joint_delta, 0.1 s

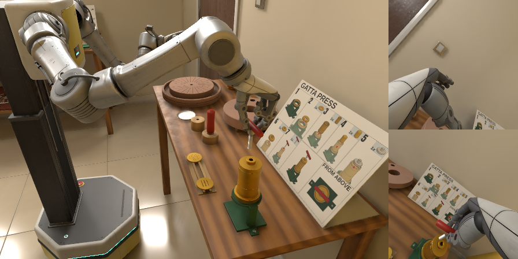R joints 37 70 -2 75 74 -81 -10, 652 -659 297, 0 1 -100, 99 14 0, 10, tips 16 36 135, 26 61 136, 7 62 135, -11 46 60. L joints 23 14 -41 123 -28 -52 117, 609 -22 328, 56 -82 -15, -81 -51 -28, 104, tips 9 10 133, 25 -112 135, 6 -113 135, -11 -113 131. Torso joints 763. Base. Camera 420 -1225 646, 13 84 -52, 99 -15 0

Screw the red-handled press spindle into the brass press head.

R509499495467495512476490t500522492i498489495m500491495r500499501 L500500500501500500500500 B500500500
